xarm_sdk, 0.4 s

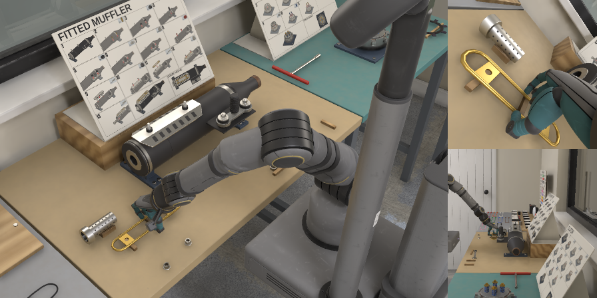R 415 257 828, 0 0 -100, 100 -1 0, 22, tips 13 16 90, 13 65 91, 6 37 56. Base. Camera -306 773 1828, 51 -55 -66, -74 -68 0
arm.set_servo_cartesian([415.4, 257.2, 827.6, -179.9, -0.1, 89.3])
arm.set_gripper_position(233)
arm.move_thumb(13.3, 16.4, 90.5)
arm.move_index(13.2, 65.3, 91.2)
arm.move_middle(5.6, 36.9, 56.2)
base.move(0.0, 0.0, 0.0)

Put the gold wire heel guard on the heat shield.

arm.set_servo_cartesian([415.5, 261.3, 827.1, -179.9, -0.1, 89.3])
arm.set_gripper_position(286)
arm.move_thumb(13.4, 12.5, 90.5)
arm.move_index(13.3, 69.3, 91.3)
base.move(0.0, -0.1, 0.0)
